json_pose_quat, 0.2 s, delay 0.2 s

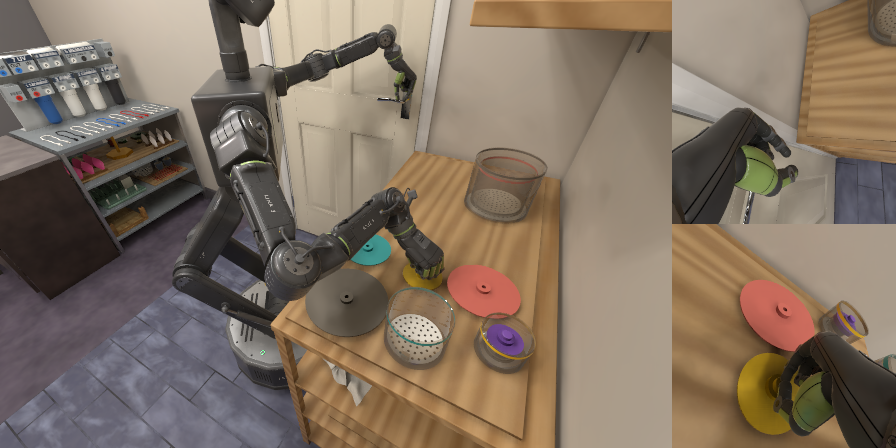R 456 -346 28, 5 -1 -100, 75 -66 4, 0, tips 17 39 104, 20 51 105, 7 44 74, -10 40 66, -21 40 59. L 560 364 261, -16 0 -99, -99 0 16, 3, tips 15 -33 124, 16 -60 126, 7 -43 74, -10 -40 66, -21 -39 60. Base. Camera 191 -873 635, 6 78 -62, 100 -10 -3
{"right": {"position": [0.456, -0.346, 0.028], "rotation": [0.013, 0.911, 0.413, 0.021], "gripper": 0.000, "thumb": [0.017, 0.039, 0.104], "index": [0.020, 0.051, 0.105], "middle": [0.007, 0.044, 0.074], "ring": [-0.010, 0.040, 0.066], "little": [-0.021, 0.040, 0.059]}, "left": {"position": [0.560, 0.364, 0.261], "rotation": [0.059, 0.706, -0.704, -0.056], "gripper": 0.003, "thumb": [0.015, -0.033, 0.124], "index": [0.016, -0.060, 0.126], "middle": [0.007, -0.043, 0.074], "ring": [-0.010, -0.040, 0.066], "little": [-0.021, -0.039, 0.060]}, "base": [0.000, 0.000, 0.000]}

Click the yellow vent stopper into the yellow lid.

{"right": {"position": [0.453, -0.346, 0.018], "rotation": [0.007, 0.910, 0.414, 0.010], "thumb": [0.018, 0.040, 0.106], "index": [0.019, 0.051, 0.108], "middle": [0.007, 0.044, 0.073], "ring": [-0.010, 0.041, 0.066], "little": [-0.021, 0.039, 0.059]}, "left": {"position": [0.563, 0.362, 0.260], "rotation": [0.059, 0.706, -0.704, -0.057], "gripper": 0.004, "middle": [0.006, -0.043, 0.074]}, "base": [0.000, 0.000, 0.001]}
